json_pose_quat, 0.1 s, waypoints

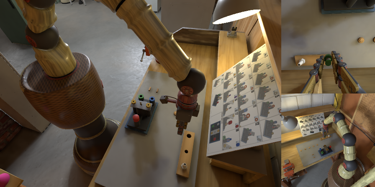R 476 -504 912, 0 -1 -100, 64 77 -1, 22. Base. Camera 244 -775 1522, 17 65 -74, 94 -34 -8
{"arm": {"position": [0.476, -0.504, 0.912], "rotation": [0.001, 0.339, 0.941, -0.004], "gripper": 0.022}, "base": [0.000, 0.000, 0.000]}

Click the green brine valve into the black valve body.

{"arm": {"position": [0.469, -0.433, 0.932], "rotation": [-0.001, 0.339, 0.941, -0.001], "gripper": 0.012}, "base": [0.000, 0.000, 0.001]}
